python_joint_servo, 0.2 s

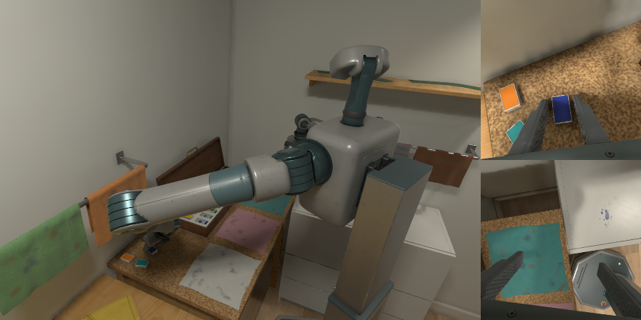R joints 42 59 -42 122 72 -105 -47, 483 -358 216, 0 0 -100, -99 -14 0, 128. L joints 71 62 -119 104 17 -43 98, 597 450 27, 56 10 -82, 17 -99 0, 43. Torso joints 881. Base. Camera -318 782 910, 66 -60 -44, -65 -75 4
right.servo_j([0.729, 1.024, -0.739, 2.134, 1.256, -1.829, -0.816])
right.gripper.move(0.128)
left.servo_j([1.232, 1.082, -2.070, 1.808, 0.290, -0.752, 1.711])
left.gripper.move(0.043)
torso.move(0.881)
base.move(0.000, 0.000, 0.000)

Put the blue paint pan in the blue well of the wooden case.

left.servo_j([1.231, 1.075, -2.082, 1.797, 0.278, -0.745, 1.728])
